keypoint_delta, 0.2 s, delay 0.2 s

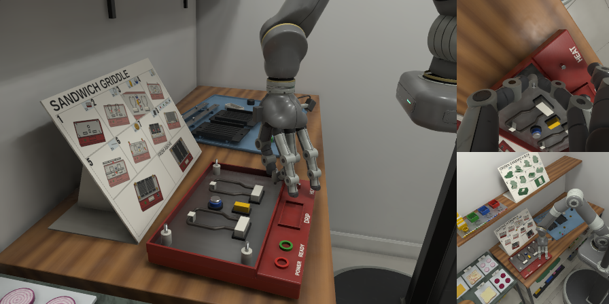R 120 370 714, 3 100 -7, 50 -7 -86, 12, tips 0 -18 176, 30 95 176, 0 17 178, -30 95 176. Base. Camera 1301, 1 42 91, 100 -3 0

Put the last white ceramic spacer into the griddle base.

R500500500498500504502499496t500498500i500500500m500503500r500500500
